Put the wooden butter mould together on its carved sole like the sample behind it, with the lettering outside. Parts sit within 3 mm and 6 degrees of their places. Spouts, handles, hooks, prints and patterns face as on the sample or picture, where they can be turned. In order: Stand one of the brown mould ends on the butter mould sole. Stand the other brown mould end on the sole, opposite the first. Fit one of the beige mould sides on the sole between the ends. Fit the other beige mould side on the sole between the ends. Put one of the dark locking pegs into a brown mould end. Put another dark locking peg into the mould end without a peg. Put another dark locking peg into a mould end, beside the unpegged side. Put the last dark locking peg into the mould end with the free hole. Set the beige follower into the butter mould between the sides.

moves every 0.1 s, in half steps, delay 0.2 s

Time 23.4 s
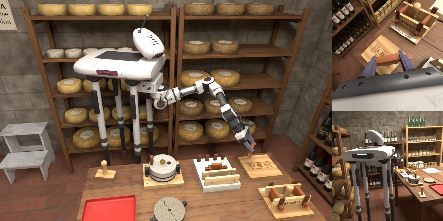C530 R632699487563572471458500409059e577646593

R581500514500458500500
R580500513500458500500
R579500511502458499500
R576508511502460499500
R565534510500466500500
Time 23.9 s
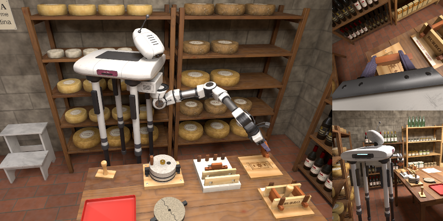C530 R653700490569572496493501400059e578650577

R550562509499472498500
R528582505
R511586501502494499500
R502570499
R499548498
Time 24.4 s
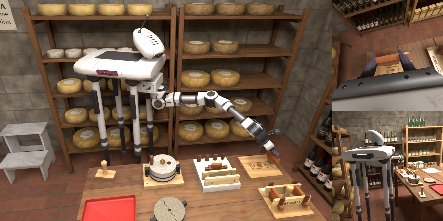C530 R663712492570571509513501401059e577659565

R500524500
hold
hold
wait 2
R500502500499502498500
R500504500
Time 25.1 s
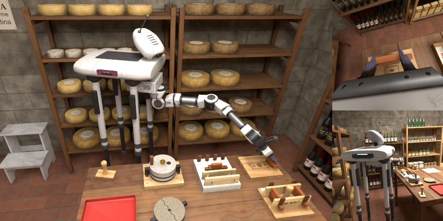C530 R663721492569571510513501401059e578664564

R500508500
R500510500
R500512500
R500512500
hold
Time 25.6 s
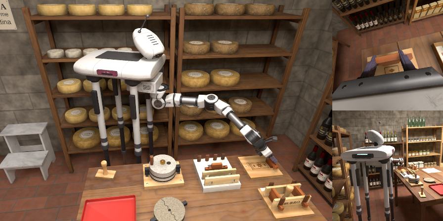C530 R663723492570571509512501401059e578665565

hold
R498502501500500500512
hold
hold
R500502500
hold
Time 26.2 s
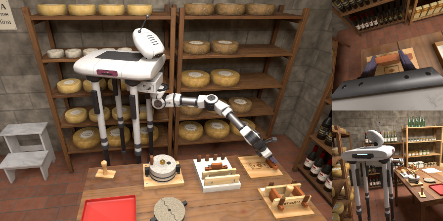C530 R663723492571570509512501401059e578665565

hold
R500496500
R500476500
R497450500500500500460
R476430494
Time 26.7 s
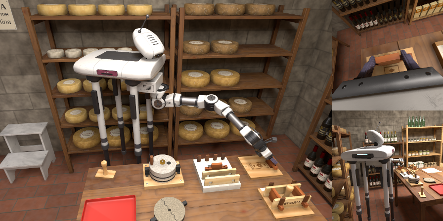C530 R663723492570571509512501401071e578665565

R450428488e495446515
R419452480e495448515
R401478478
R390496474
R387498474
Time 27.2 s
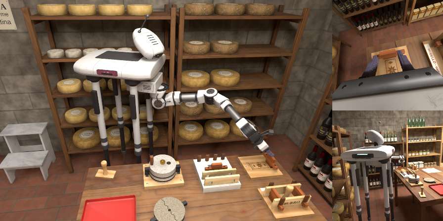C530 R652709489570571509512501401047e577655567

R386498472
R386498472
R386498472
R386498472
R387498474
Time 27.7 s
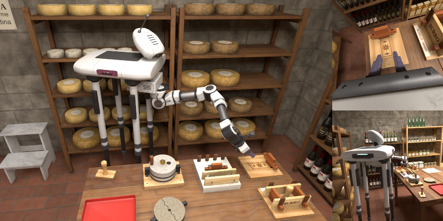C530 R623708483570571509512500401031e576649568

R386498472
R387498474
R387498474
R393508474
R402520476
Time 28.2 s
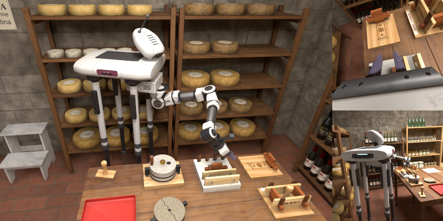C530 R595707477570571509512500401031e573647560

R433548484
R467568492
R492566499
R497548500
R500524500
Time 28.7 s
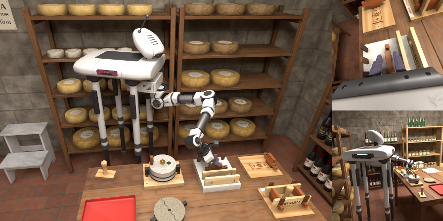C530 R577719473570571509512501401031e570653549

hold
hold
R501500502500500500469
hold
hold
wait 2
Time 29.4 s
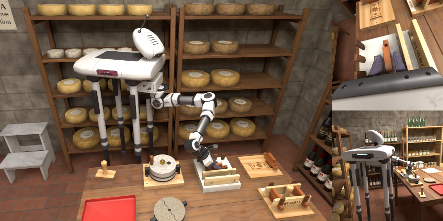C530 R577722473570571509512501401025e571654548

hold
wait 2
R500476500
R500450500
R503418500500502500500
R507404502500506500500
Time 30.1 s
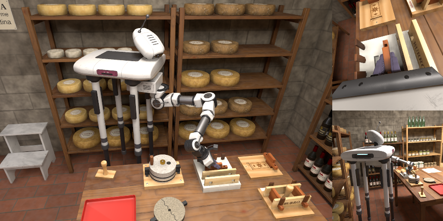C530 R578719473570571509512501401015e570652549

R524414503500518500500
R541442507500532500500
R553474509500540500500
R553492509500542500500e525504584
R552500511500542500500e530526586
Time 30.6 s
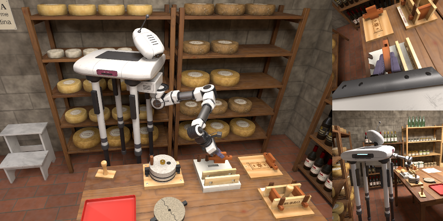C530 R583701474570571498497501400015e572642562

R552500511500542500500e525528584
R552500511500542500500
R550500509499542498500
R550500509499542498500
R549500510500542500500
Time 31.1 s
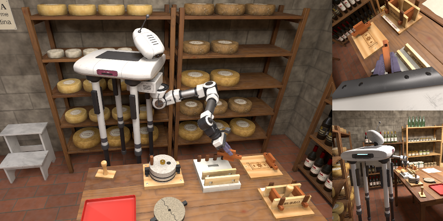C530 R595700476566571476465501406015e577646578

R549498510500542500500
R547500512498542501500
R549500510500542500500
R547500512500542500500
R547500512500542500500
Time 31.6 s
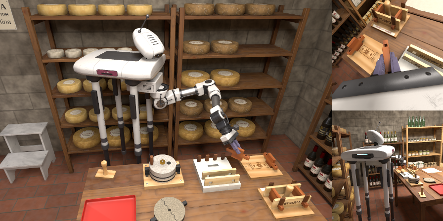C530 R607700478552571453433500425015e578651597

R546500513500542500500
R546498513500542500500
R546498513499544498500
R547502515499544498500
R544508514499542498500
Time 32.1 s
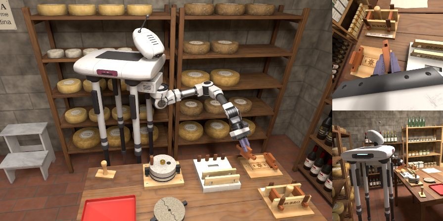C530 R620700482530571437410499457015e578661607

R536534511502536499500
R528562508502528499500
R517582504500516500500
R507586502
R501570502
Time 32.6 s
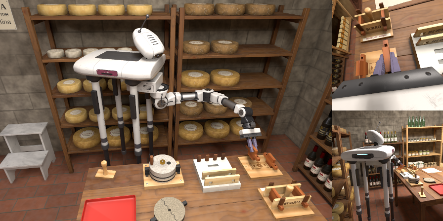C530 R629709484510571430401500486015e580676604

R498546501
R500522500
hold
hold
hold
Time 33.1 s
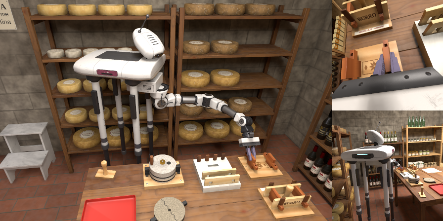C530 R630721484509571430401499487015e579681604

R500500500502500499500
R497502500
R497506500
R500510500
R500512500
R500512500
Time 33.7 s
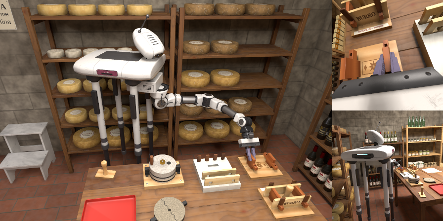C530 R629722484509571430401500487015e579681604

R500510500
hold
hold
R500502500502500499512
hold
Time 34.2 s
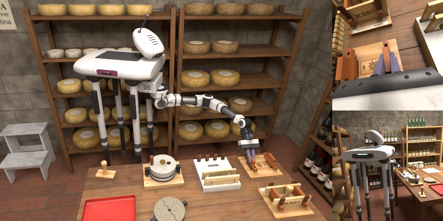C530 R629724484509571430401500487015e579683604

hold
hold
R500494500
R500474500
R499450498498502501500
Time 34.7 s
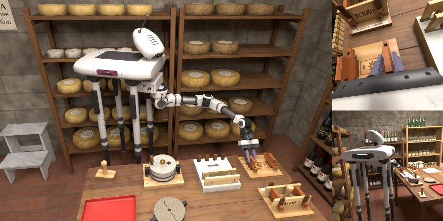C530 R629725484510571431401501487027e579682604

R485432492498512501500
R470430484498522501500
R456452477498532501500
R451478477497538503500
R446494475497542503500
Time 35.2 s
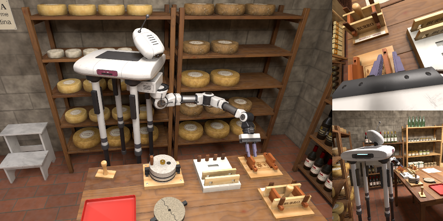C530 R626711482502571429400500497027e580678603

R448496474497542503500
R446496475497542503500
R446498475497540503500
R448498477498540501500
R448496477498540501500
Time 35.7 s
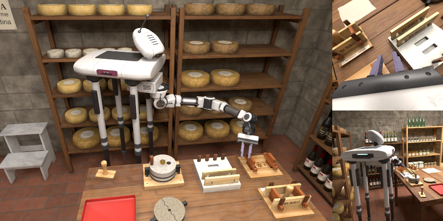C530 R612709476476569432405498532027e581681595

R448496477498542501500
R446496478497542503500
R448498479497540503500
R450496480498540501500
R449496478498540501500
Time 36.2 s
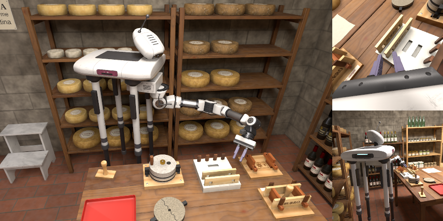C530 R599708471452567444423498563027e581682582

R449496478498542501500
R449498481497542503500
R449496481497540503500
R450496480498540501500
R452496481498540501500
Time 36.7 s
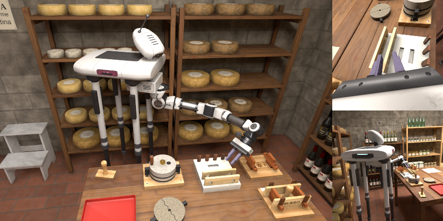C530 R587708466434565463450498586027e579681566

R452504481498542501500
R454518484498540501500
R467544486498528501500
R481568493498516501500
R493568498
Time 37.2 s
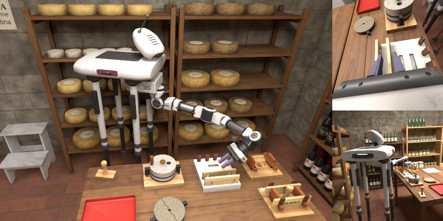C530 R575709461424564487482499598027e572678547

R499550498500502500500
R500526500
R500510500
hold
R502498499500500500473
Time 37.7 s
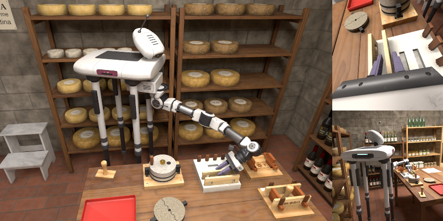C530 R573722461423563490487499599027e569684543

R500500500
hold
hold
hold
hold
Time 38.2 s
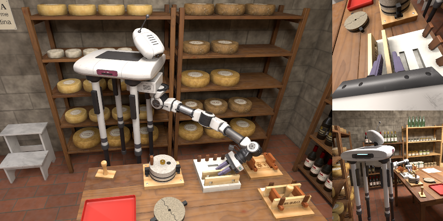C530 R573721461423563490487499599023e569684543

hold
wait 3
R500476500
R500452500500498500500
R502428499500490500500
R502422499500480500500
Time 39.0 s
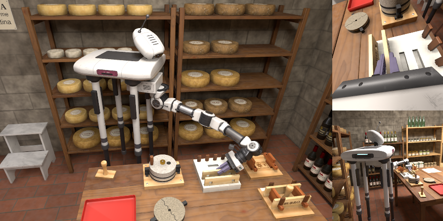C530 R573719461423563490486499599011e569684543

R506428498500470500500
R510442499500462500500
R518462500498458501500
R527476500498456501500
R535490501498458501500
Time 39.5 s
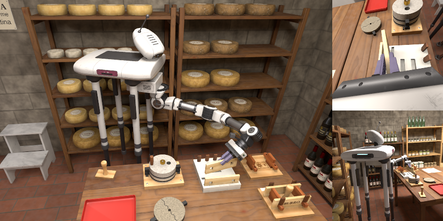C530 R575702460428564473464499593011e575679554

R540496503500458500500e516502563
R541500501500458500500
R542500503500458500500
R542500503500458500500
R544500504500458500500
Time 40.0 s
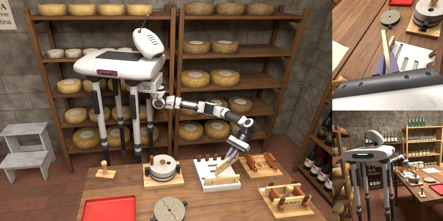C530 R584700460443564448433500574011e580680570

R541498504500458500500
R542500503500458500500
R542500503500458500500
R544500504500458500500
R544500504500458500500
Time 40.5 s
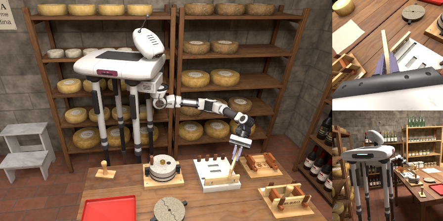C530 R594701461465564431411500545011e581680583

R545498506499458498500
R542500506500458500500
R542500506500458500500
R544500504500456500500
R545500506500456500500
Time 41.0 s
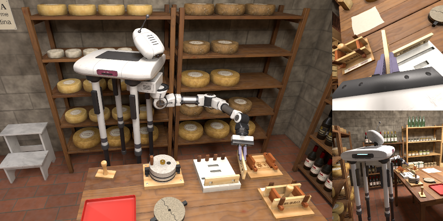C530 R606701462495564423400500506011e581673594

R543500507500458500500
R543498507500458500500
R542500506500458500500
R542500506500458500500
R543500507500456500500
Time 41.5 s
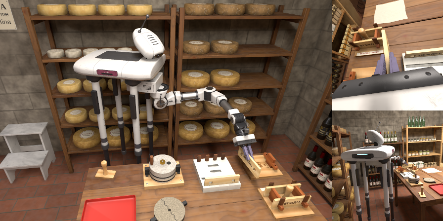C530 R616701464521563426404500473011e580664595

R545498509500456500500
R542498506500456500500
R542500506500458500500
R544500504500458500500
R544500504500456500500
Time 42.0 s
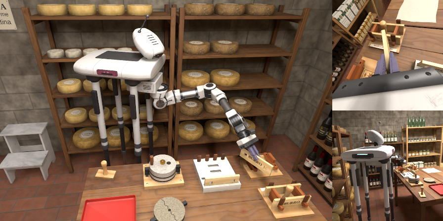C530 R628701465549564440422501437011e579655589

R542500503500456500500
R541498504500458500500
R541500504500458500500
R541500504500458500500
R541500504500458500500
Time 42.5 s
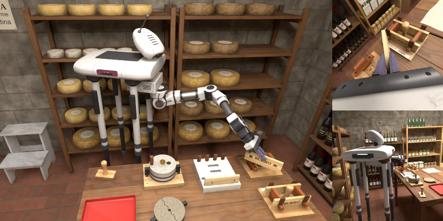C530 R638701466565564459447501415011e579654579

R541500504500458500500
R535508504500456500500
R530522503502456499500
R522542504502458499500
R515560508502460499500
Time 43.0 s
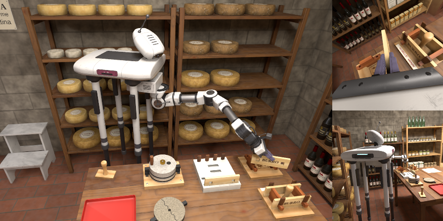C530 R649703467576564489485501401011e576657559

R506574513499464498500
R500576516499472498500
R498564515500484500500
R498546510
R498522504
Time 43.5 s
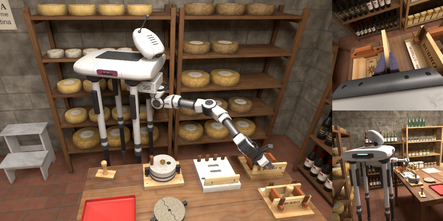C530 R651718470577563510511501401011e572666548

R498508501
hold
hold
R500500503
R500500506499500498500
R499500508
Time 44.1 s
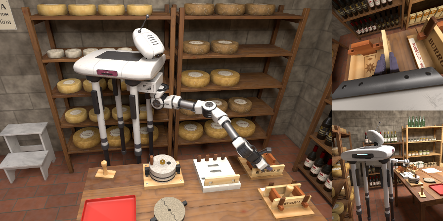C530 R650722471577563510512502401011e572669548

R499498511
R498498515
R497498521
R497500527
R495500528
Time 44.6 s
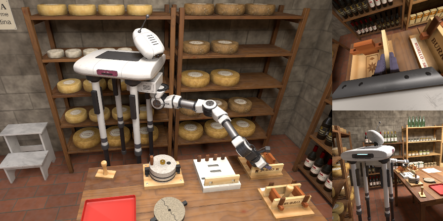C530 R650722474577562510512501401011e574668552

R497500527
R497500524
R499500520
R498500513
hold
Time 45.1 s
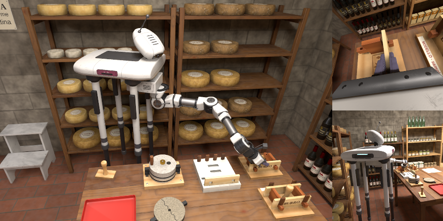C530 R649722480577563510512501401011e576666558

hold
hold
hold
R500500500500500500512
hold
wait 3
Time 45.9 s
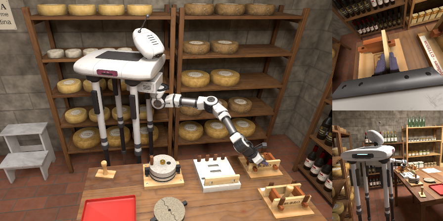C530 R649722481577563510512501401018e577666560

hold
R500488500
R500466500
R489442496
R467428486500500500503
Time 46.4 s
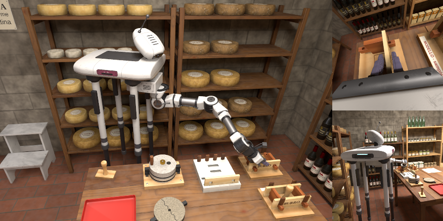C530 R649721481577563510512501401023e577666560

R441438472
R415466460
R400490452
R394498452
R395496453
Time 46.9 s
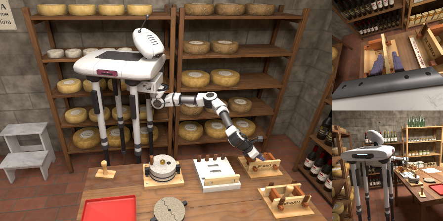C530 R636708475577563510512501401026e576658559

R395496453
R397498452
R396498450
R395498453
R394498452
